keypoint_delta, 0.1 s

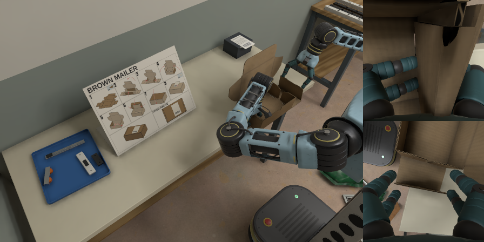R 491 803 939, -32 94 -15, -79 -17 59, 81, tips 19 -49 131, 19 48 131, -19 49 131, -19 -48 131. L 266 923 780, -16 98 -12, -78 -20 -60, 3, tips 19 6 108, 19 -13 107, -19 -13 107, -19 7 107. Base. Camera 1720, -1 75 66, 100 2 0

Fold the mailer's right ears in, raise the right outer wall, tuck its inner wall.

R512502502497503501486492498t500500499i500501500m500500500r500500500 L501502501503502501496500496t500492493i500510494m500510494r500487488 B500500500
